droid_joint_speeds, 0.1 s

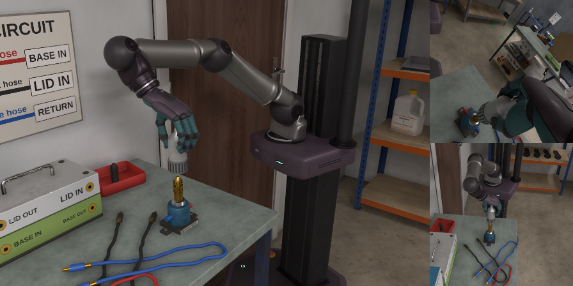R joints 2 55 45 34 2 109 -101, 584 194 218, -1 1 -100, -66 75 1, 34, tips 16 24 124, 22 73 125, 4 74 125, -13 67 122, -28 69 109. Torso joints 614. Base. Camera 1002 992 582, -51 -78 -37, -84 55 0

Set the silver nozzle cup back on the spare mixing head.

[-0.04, 0.16, -0.03, 0.10, -0.12, -0.05, -0.34, 0.80, -0.004, -0.011, 0.000, 0.000, 0.000, 0.000, 0.000, 0.000, 0.000, 0.000, 0.000, 0.000, 0.000, 0.000, 0.000, 0.000, 0.000, 0.000, 0.00]
